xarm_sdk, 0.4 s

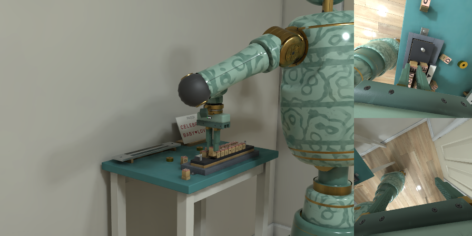R 339 -457 342, 0 0 -100, 0 -100 0, 110. L 293 290 80, 0 0 -100, 98 19 0, 17. Base. Camera -787 1314 438, 77 -62 -17, -62 -78 1
right.set_servo_cartesian([338.9, -457.3, 342.3, 179.9, 0.0, 0.2])
right.set_gripper_position(850)
left.set_servo_cartesian([292.9, 289.9, 80.0, 179.9, 0.0, 101.0])
left.set_gripper_position(130)
base.move(0.0, 0.0, 0.0)

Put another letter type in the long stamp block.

right.set_servo_cartesian([339.0, -457.6, 342.2, 179.9, -0.1, 0.2])
left.set_servo_cartesian([293.1, 289.1, 75.8, 179.9, 0.0, 101.1])
left.set_gripper_position(0)
base.move(-0.1, 0.1, 0.0)
